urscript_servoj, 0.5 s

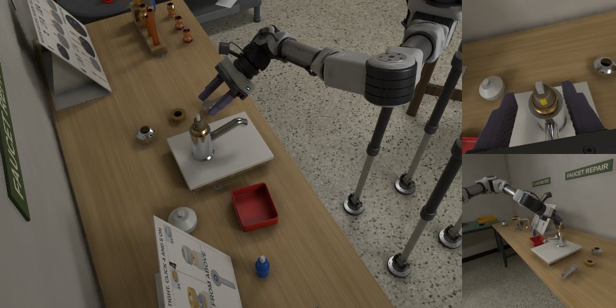R joints -39 107 102 125 140 75 -103, 788 -139 224, 82 2 -57, 3 -100 0, 51. Torso joints 666. Base. Camera 1055 677 1068, -23 -59 -78, -91 41 -4
servoj([-0.6831, 1.8714, 1.7739, 2.1902, 2.4415, 1.3079, -1.8048])
rq_move(137)
set_torso([0.666])
set_base([0.000, 0.000, 0.0000])

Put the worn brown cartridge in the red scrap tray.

servoj([-0.6743, 1.8601, 1.7915, 2.1781, 2.4588, 1.3047, -1.8102])
set_base([0.000, 0.000, -0.0001])
